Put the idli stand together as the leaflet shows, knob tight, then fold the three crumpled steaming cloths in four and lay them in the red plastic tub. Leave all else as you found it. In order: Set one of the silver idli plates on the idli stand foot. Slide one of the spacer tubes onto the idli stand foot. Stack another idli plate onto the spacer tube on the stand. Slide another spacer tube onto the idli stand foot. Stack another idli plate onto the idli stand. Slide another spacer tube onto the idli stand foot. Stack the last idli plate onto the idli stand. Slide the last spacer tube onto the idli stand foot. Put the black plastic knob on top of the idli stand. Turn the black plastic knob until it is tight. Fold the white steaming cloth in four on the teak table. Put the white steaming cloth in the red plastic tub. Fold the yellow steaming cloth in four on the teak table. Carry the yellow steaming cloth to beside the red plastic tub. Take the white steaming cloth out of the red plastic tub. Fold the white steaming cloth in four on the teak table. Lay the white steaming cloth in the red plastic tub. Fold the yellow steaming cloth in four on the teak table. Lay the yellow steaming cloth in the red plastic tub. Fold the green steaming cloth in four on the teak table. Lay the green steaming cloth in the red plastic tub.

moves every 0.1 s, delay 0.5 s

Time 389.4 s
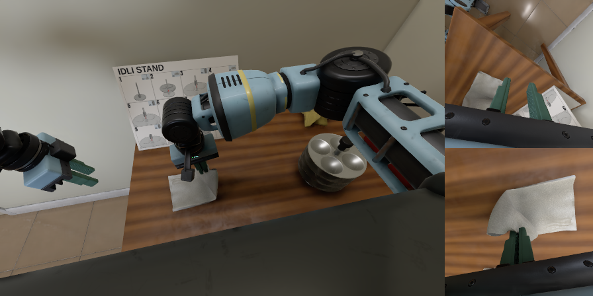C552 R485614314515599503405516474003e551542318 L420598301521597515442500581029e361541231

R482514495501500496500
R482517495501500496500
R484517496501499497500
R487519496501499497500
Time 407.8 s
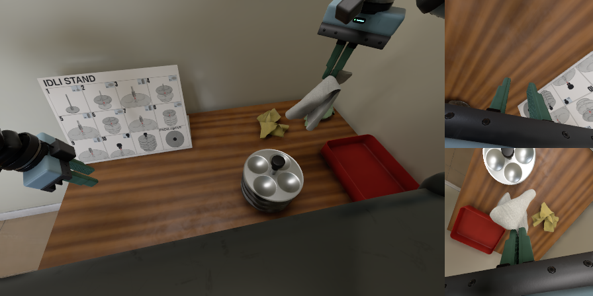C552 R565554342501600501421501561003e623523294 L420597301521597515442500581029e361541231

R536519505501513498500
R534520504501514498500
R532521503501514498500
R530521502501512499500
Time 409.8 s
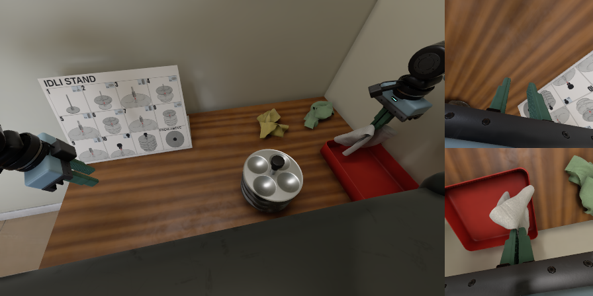C552 R623599348508600502480500598003e641539273 L420598301521597515442500581029e361541231

hold
hold
hold
R502501496501500501500
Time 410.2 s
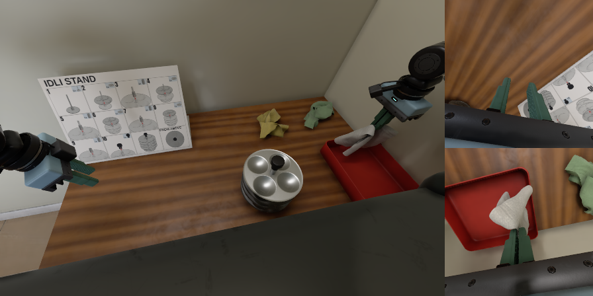C552 R623599348508600502480500598003e641539273 L420598301521597515442500581029e361541231

R503502491502500502500
R505504487503500502500
R506506487503500503500
R505508488504500503500
R503511490505500502500
R502515492506500502500
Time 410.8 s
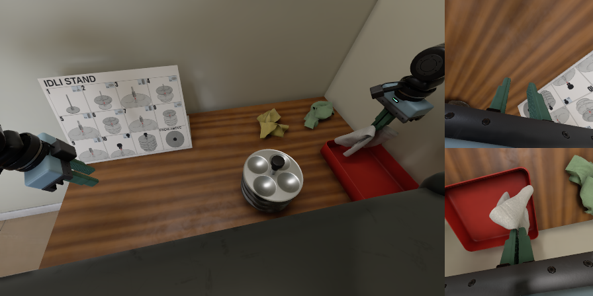C552 R623600346507600503479498598003e642540270 L420598301521597515442500581029e361541231

R501518492506500502500
R501517491506500501500
R502514490505500501500
R503512488505500501500
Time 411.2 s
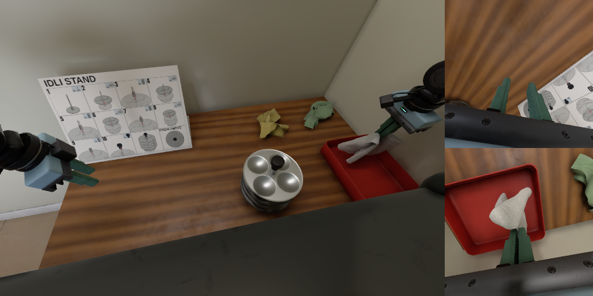C552 R625603341503599510480491597003e645540261 L420598301521597515442500581029e361541232

R503510486505500501500
R503509484504500501500e504502479
R503510483504500501500e503504478
R502511486503500501500e502501481
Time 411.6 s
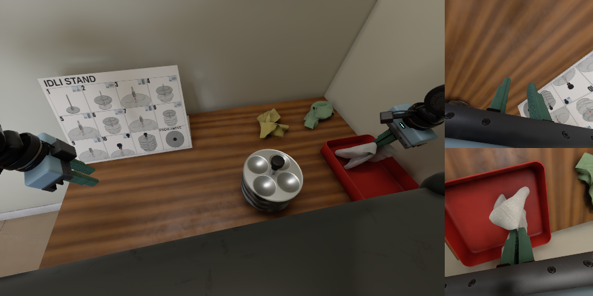C552 R626611337501598518480482596003e647541254 L420598301521597515442500581029e361541232

R502512487502500501500
R503513486502500500500
R502513487
R503514488501500500500
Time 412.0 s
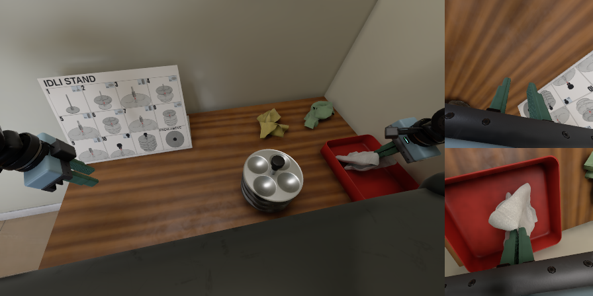C552 R628615330500597525480476595003e649541244 L420598301521597515442500581029e361541231

R502515488501500501500
R502516488501500500500
R502516489
R502514492
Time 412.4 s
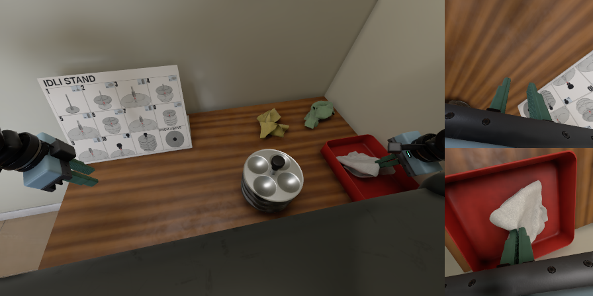C552 R629620324500596528480473594003e649540239 L420598301521597515442500581029e361541231

R502513493
R501510495
R501507496
R500504498
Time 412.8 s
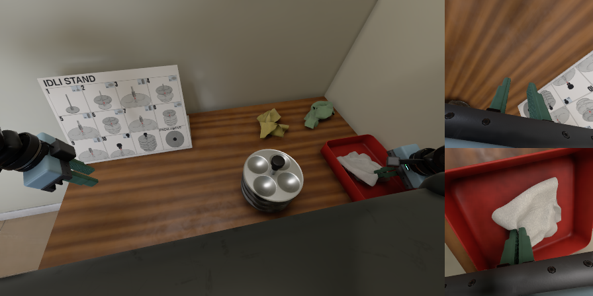C552 R630627319499596529480471594003e649540236 L420598301521597515442500581029e361541231

hold
hold
hold
hold
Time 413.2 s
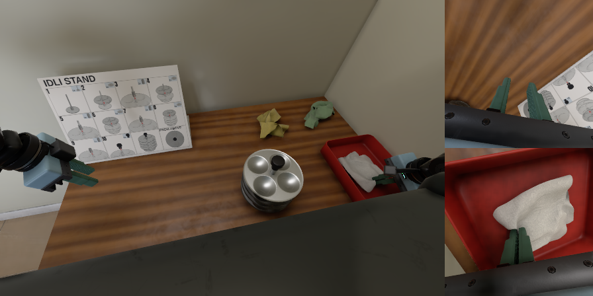C552 R630632317499596529480471594003e649540236 L420598301521597515442500581029e361541231

R500499499500500500519
R501499498
hold
hold
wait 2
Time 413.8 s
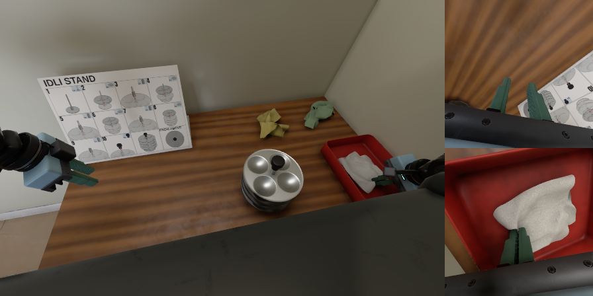C552 R630632316499596529480471594007e649540236 L420598301521597515442500581029e361541231

hold
R500490496
R500478492e499499481
R499469492499498500500e499498479
R497464498497496499503e499498489
R494461509493494497500e501499506
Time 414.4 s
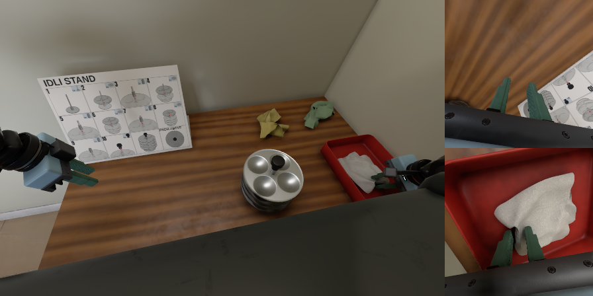C552 R631632316499596529480471594022e649539236 L420598301521597515442500581029e361541231

R490461518491491496500
R487466524492489496500
R485476524493487497500
R483482524497485498500
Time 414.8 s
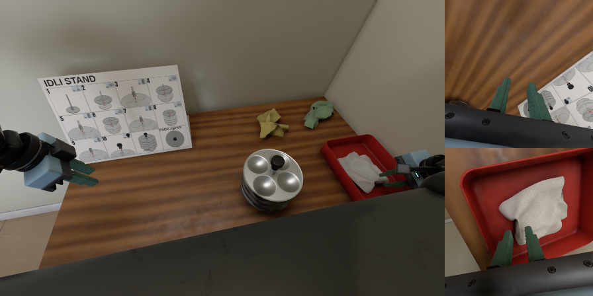C552 R630620314499596527477473594024e649539229 L420598301521597516442500581029e361541232

R480486525499483499500
R475489525500482499503
R471490525501482499500
R470491524500483500500
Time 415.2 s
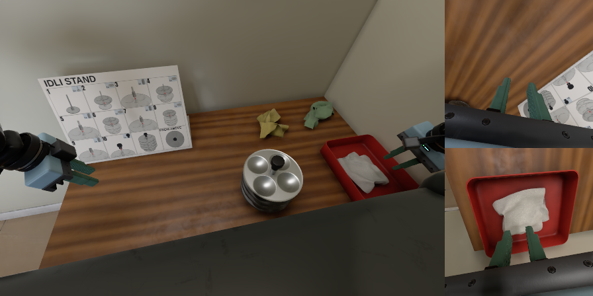C552 R625605323501599516461486591025e649539241 L420598301521597515442500581029e361541231

R468492524500483500500
R466493525501482499500
R466494524500482499500
R466495523500482499500
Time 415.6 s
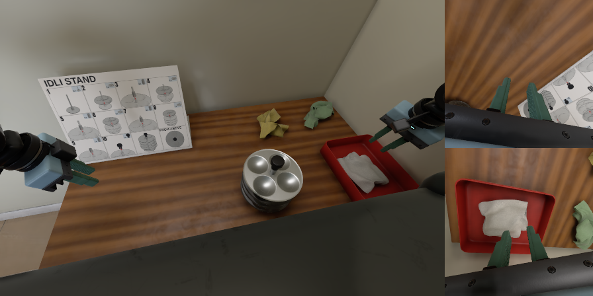C552 R614600334499599515438487577028e647540255 L420598301521597515442500581029e361541232

R466496523501482500503
R469497522501482500500
R471499521501482499500e483498528
R472500520501482498500
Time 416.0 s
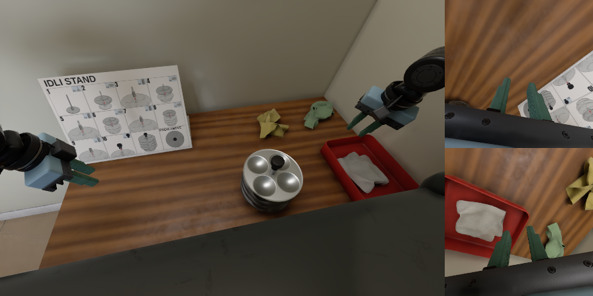C552 R599597344495599514419488558028e642540270 L420598301521597515442500581029e361541232

R473500520502482498500
R474502519503483499500
R476503519503483498500
R476504519503482498500
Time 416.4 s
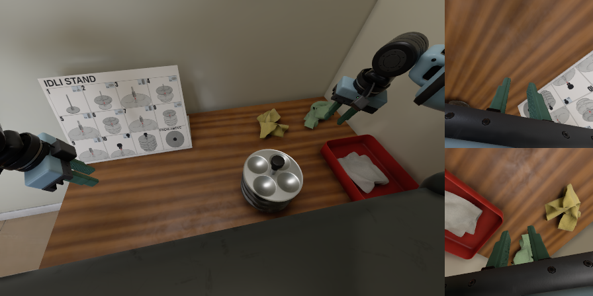C552 R585595354492599513406488533031e635540283 L420598301521597515442500581029e361541231

R475506518503482498503
R475507517502483498500
R476508517502483498500
R476509516503482498500e480501516
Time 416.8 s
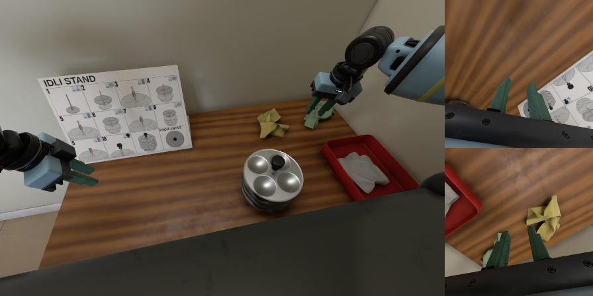C552 R573596362491599514401490506031e626541294 L420598301521597515442500581029e361541231

R477510515503483498500e480501515
R479509514503484499500
R482509512502486499500
R487507509502490499500
